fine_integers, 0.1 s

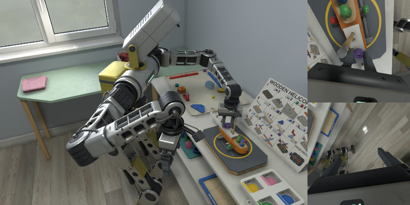R 331 -400 340, 0 0 -100, 0 -100 0, 110. L 486 104 110, 0 0 -100, -98 -18 0, 29. Base. Camera 476 -904 917, -30 77 -57, 94 34 -4
33084,-39973,34009,-31410,9,-4,11000,48620,10444,11036,24141,-20046,-37,2879,0,0,0

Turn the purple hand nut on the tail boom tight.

33089,-39952,33999,-31414,6,-2,11000,48638,10547,11038,19154,-24923,65,1891,1,3,4
